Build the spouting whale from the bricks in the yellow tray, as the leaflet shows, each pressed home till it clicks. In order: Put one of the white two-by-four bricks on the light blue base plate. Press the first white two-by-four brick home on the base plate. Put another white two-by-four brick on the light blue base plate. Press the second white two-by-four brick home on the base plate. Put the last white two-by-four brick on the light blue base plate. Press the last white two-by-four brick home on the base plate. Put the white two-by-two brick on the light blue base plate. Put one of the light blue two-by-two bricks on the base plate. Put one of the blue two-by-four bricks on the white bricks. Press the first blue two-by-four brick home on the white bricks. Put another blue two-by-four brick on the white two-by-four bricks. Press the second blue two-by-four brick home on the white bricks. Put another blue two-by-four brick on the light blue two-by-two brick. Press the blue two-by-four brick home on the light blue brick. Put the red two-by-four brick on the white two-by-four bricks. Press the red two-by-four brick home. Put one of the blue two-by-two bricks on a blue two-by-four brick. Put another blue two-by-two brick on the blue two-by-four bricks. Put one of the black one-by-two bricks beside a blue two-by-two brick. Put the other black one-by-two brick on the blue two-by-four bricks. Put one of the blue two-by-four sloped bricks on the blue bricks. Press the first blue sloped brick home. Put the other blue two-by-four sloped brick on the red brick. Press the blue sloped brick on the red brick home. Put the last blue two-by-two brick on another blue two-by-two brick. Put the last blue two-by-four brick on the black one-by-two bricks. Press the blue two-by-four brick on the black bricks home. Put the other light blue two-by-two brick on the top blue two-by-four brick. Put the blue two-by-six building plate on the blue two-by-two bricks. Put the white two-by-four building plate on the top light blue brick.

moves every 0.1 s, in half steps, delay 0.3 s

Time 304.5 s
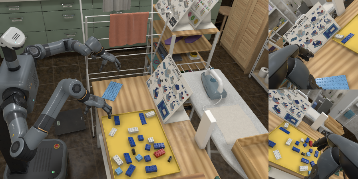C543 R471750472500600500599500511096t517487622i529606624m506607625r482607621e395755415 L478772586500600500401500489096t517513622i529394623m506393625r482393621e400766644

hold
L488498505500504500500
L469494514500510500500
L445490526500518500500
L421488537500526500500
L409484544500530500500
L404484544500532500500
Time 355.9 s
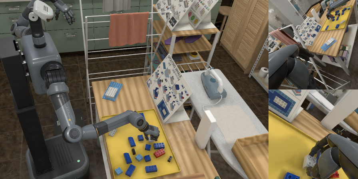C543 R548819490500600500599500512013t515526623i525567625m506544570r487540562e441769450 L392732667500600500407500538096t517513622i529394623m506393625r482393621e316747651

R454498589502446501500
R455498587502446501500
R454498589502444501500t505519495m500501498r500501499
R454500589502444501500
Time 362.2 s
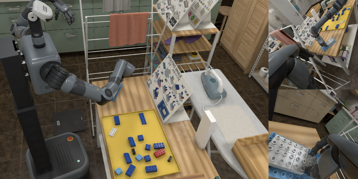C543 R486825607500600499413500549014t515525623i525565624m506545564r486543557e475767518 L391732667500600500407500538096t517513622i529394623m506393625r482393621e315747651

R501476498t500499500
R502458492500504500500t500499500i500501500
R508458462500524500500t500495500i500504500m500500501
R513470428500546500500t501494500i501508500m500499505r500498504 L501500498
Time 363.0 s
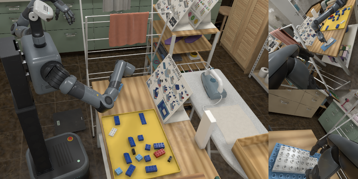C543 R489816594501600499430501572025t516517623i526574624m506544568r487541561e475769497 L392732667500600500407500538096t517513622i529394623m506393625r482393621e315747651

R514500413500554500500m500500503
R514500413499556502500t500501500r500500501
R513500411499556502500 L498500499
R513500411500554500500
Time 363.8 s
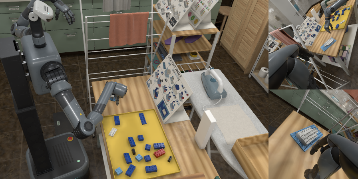C543 R495815554500600500509500600025t517518624i526575625m506544575r487540566e451765453 L391732667500600500407500538096t517513622i529394623m506393625r482393621e315747651

R510500411498556499500
R510500411498554499500
R509500411498556499500e410508484
R509500411498556499500e409516495
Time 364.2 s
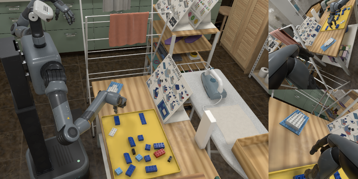C543 R497815535500600500550500587025t517518624i526575625m506544575r487540566e433761441 L391732667500600500407500538096t517513622i529394623m506393625r482393621e315747651

R509500411499556502500
R509502411499556502500
R507502410498556499500
R507502410498556499500
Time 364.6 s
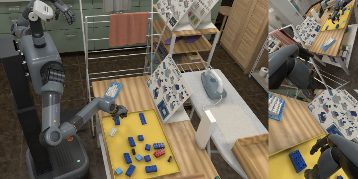C543 R499814513500600501584500554025t517518624i526575625m506544575r487540566e414763439 L391732667500600500407500538096t517513622i529394623m506393625r482393621e315747651

R504502411497556501500
R504502411497556501500
R504502411497556501500
R504502411499556502500
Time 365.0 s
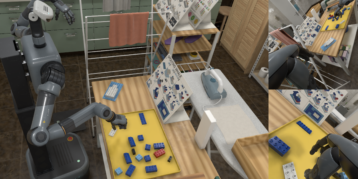C543 R500814493500600500599500514025t517518624i526575625m506544575r487540566e399766443 L391732667500600500407500538096t517513622i529394623m506393625r482393621e316747651

R502502410499556502500
R502504410499558502500e490522524
R501504411499558502500e498522521
R501502411497556501500e505524521
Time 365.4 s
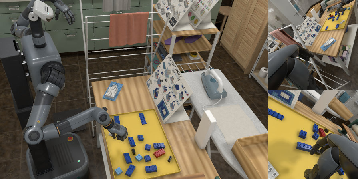C543 R501813473500600501596500471025t517518624i526575625m506544575r487540566e392771449 L391732667500600500407500538096t517513622i529394623m506393625r482393621e315747651

R501502411497556501500e513526520
R501504413499556502500e520526519
R499504412499556502500e528524516
R499508417499554502500e531522513
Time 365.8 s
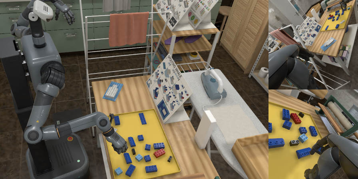C543 R501813453501600500575499434025t517518624i526575625m506544575r487540566e392775453 L391732667500600500407500538096t517513622i529394623m506393625r482393621e315747651

R501516436499542502500
R501522458501528503500
R499516479501514503500
R500506496500504500500
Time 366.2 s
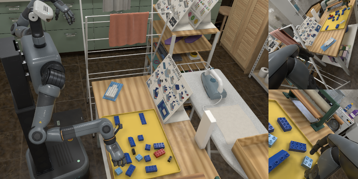C543 R501814437501600500549500413025t517518624i526575625m506544575r487540566e398780455 L391732667500600500407500538096t517513622i529394623m506393625r482393621e315747651

hold
R499502502
hold
hold
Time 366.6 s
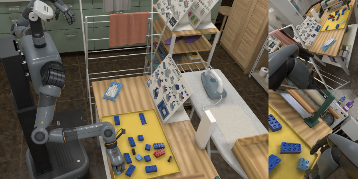C543 R501816435500600500544500410025t517518624i526575625m506544575r487540566e399781456 L391732667500600500407500538096t517513622i529394623m506393625r482393621e315747651

hold
R498502499
hold
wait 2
R502512501
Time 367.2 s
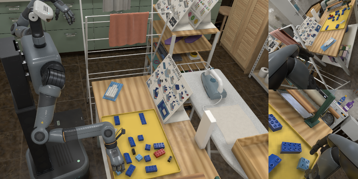C543 R501816435500600500544500410025t517518624i526575625m506544575r487540566e399781456 L391732667500600500407500538096t517513622i529394623m506393625r482393621e315747651

R504526502
R502530501
R500528500t500503500i500496500
R500524500t500505500i499494500
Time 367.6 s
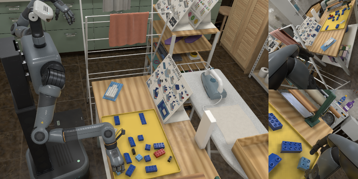C543 R501819435500600500544500410025t517518624i526575625m506544575r487540566e399781457 L391732667500600500407500538096t517513622i529394623m506393625r482393621e315747651

R500520500t500505500i499494500
R500512500t500505500i499493500
R500506500t500505500i500499500
Rt500501499i500497499
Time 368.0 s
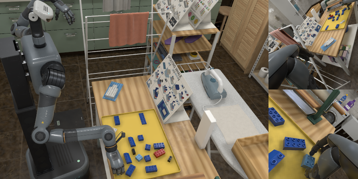C543 R501825435500600500544500410019t517522624i526570625m506544575r487540566e399782458 L391732667500600500407500538096t517513622i529394623m506393625r482393621e315747651

Rt501507498i499491497m500500499r500500499
Rt502514497i499483495m500500497r500500497
Rt502520495i498480493
Rm500500497r500500497
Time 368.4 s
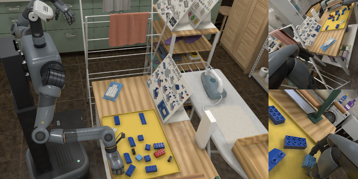C543 R501825435500600500544500410016t517523623i525567625m506544574r487540566e399782458 L391732667500600500407500538096t517513622i529394623m506393625r482393621e315747651

Rt503520495m500500497r500500497
R500498500m500500497r500500497
Rm500500497r500500497
R500498500
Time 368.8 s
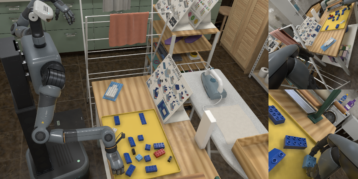C543 R501825435500600500544500410014t515524623i525565625m506544570r487540562e399782458 L391732667500600500407500538096t517513622i529394623m506393625r482393621e315747651

Rt505519495m500500497r500501497
hold
Rm500500497
R501488498r500501499
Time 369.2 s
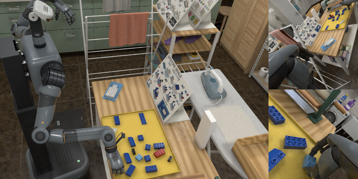C543 R501825435500600500544500410014t515525623i525565625m506544566r487541558e399782458 L391732667500600500407500538096t517513622i529394623m506393625r482393621e315747651

R501468498e504492488
R498456521e503494490
R496460558500496500500e499502502
R494472589500490500500e499508511
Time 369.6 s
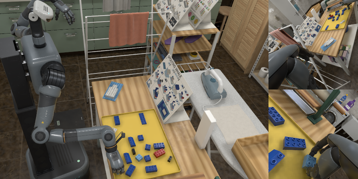C543 R501820435500600500544500410014t515524623i525565625m506544564r487542557e399781457 L391732667500600500407500538096t517513622i529394623m506393625r482393621e315747651

R492486601499490502500e502510514
R493496604499490502500e505512518
R495500605502488501500e508514520
R494500606502488501500e513518520
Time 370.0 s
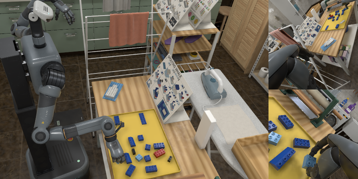C543 R500815452500600500549500413014t515524623i525565625m506544564r487542557e399783459 L391732667500600500407500538096t517513622i529394623m506393625r482393621e316747651

R492500606502490501500t505520495m500501499r500501499e517518520
R492500606502490501500e522518522
R492500606500488500500e528520525
R494498606500488500500e531522528
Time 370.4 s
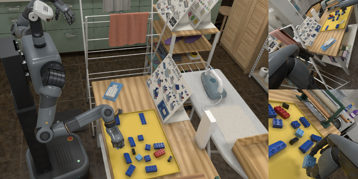C543 R498815475500600500556500417014t515525623i525565625m506544564r486542557e402786463 L391732667500600500407500538096t517513622i529394623m506393625r482393621e315747651

R495498605502490501500e535520533
R493500604502490501500e535520537
R492500606502490501500e537522543
R492500606502488501500e539520548
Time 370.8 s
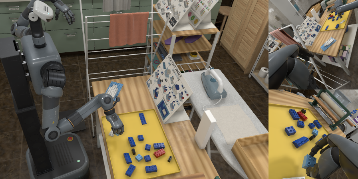C543 R497815499500600499562499422014t516524623i525565625m506545563r486543556e408790470 L391732667500600500407500538096t517513622i529394623m506393625r482393621e316747651

R492500606502488501500e535520555
R493500604500490500500e519520574
R492498606500490500500e517518578
R492498607502488501500e534510562 L500500500
